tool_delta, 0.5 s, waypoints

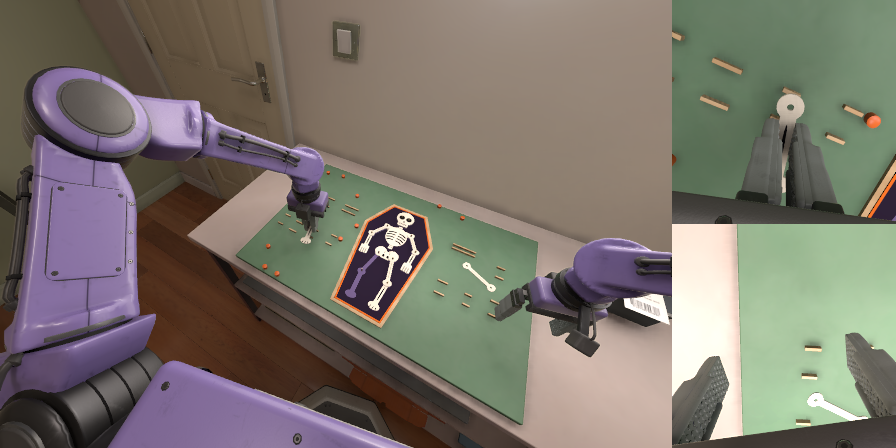R 390 512 172, 0 100 0, -96 0 28, 94. L -70 544 447, 0 100 1, 96 0 -28, 11. Base. Head 16 50. Camera 1410, 0 77 64, 100 0 0

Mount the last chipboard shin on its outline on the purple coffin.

R500500500 L417638504500499517490 B500500500
